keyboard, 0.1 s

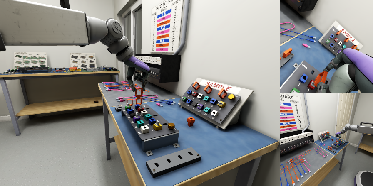R -2 139 524, -1 100 1, 93 0 38, 8, tips 15 27 121, 16 69 123, 7 32 71, -8 28 65, -17 31 57. Base. Camera 285, 0 29 96, 100 -2 0

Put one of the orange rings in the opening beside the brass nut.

> d16 f2 s18 x8 thumb 0 1 0
